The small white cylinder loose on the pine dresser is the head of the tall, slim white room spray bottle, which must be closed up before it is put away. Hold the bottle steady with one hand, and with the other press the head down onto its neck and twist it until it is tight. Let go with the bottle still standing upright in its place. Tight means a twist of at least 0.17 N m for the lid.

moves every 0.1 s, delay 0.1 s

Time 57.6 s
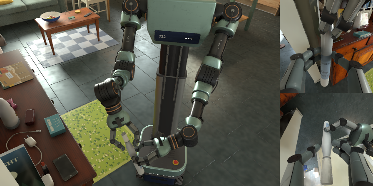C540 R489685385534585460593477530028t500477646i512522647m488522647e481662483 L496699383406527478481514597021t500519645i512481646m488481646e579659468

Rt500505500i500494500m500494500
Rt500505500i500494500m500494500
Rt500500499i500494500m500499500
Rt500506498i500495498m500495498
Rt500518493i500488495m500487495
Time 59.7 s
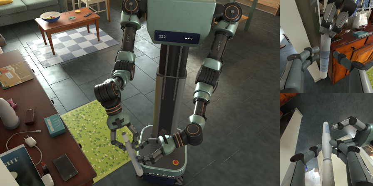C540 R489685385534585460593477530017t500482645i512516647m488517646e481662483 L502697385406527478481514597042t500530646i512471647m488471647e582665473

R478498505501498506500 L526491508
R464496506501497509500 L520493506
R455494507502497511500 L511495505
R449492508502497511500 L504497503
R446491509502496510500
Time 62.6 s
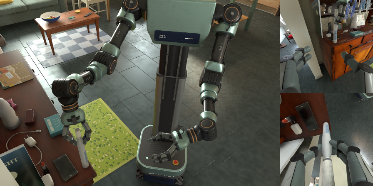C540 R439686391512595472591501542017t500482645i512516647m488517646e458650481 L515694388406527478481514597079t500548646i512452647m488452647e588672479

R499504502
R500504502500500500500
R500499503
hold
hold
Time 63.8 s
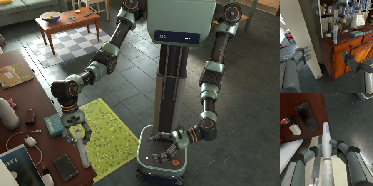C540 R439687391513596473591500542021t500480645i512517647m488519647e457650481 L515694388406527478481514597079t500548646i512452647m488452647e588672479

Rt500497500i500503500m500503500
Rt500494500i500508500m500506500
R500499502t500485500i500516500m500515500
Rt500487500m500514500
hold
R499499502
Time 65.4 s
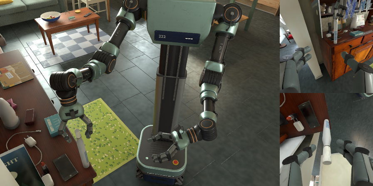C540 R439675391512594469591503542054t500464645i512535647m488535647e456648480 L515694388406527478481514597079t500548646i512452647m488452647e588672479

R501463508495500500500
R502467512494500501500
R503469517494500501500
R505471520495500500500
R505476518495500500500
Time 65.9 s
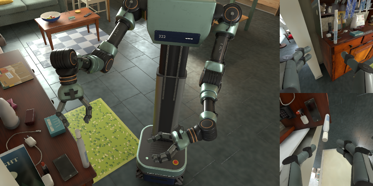C540 R441656396510591459591508541054t500464645i512535647m488535647e452649484 L515694388406527478481514597079t500548646i512452647m488452647e588672479

R504483514
R502490509498499500500
hold
R499500502500500500500
R499500502
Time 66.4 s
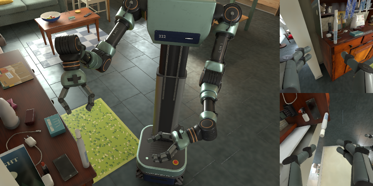C540 R443650400510589455590511542054t500464645i512535647m488535647e450650486 L515694388406527478481514597079t500548646i512452647m488452647e588672479

hold
hold
hold
hold
hold
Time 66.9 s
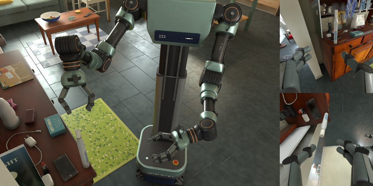C540 R443650400510589455590511541054t500464645i512535647m488535647e450650486 L515694388406527478481514597079t500548646i512452647m488452647e588672479

hold
hold
hold
hold
hold
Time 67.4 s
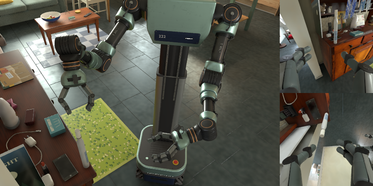C540 R443650400510589455590511541054t500464645i512535647m488535647e450650486 L515694388406527478481514597079t500548646i512452647m488452647e588672479

done
